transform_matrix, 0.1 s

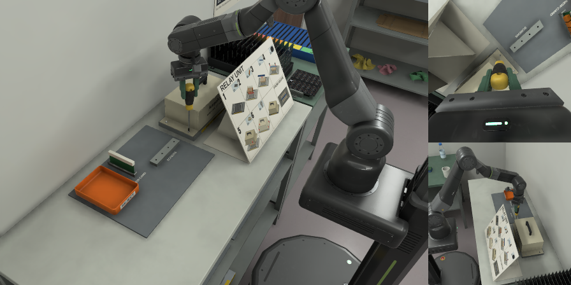R 630 24 199, -1 0 -100, 61 79 0, 31. Base. Camera 74 901 934, 34 -66 -68, -87 -50 5
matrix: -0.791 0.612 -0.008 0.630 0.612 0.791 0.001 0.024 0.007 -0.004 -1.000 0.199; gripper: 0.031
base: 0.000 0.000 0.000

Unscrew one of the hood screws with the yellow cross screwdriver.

matrix: -0.443 0.897 -0.008 0.631 0.897 0.443 -0.004 0.025 0.000 -0.009 -1.000 0.199; gripper: 0.022
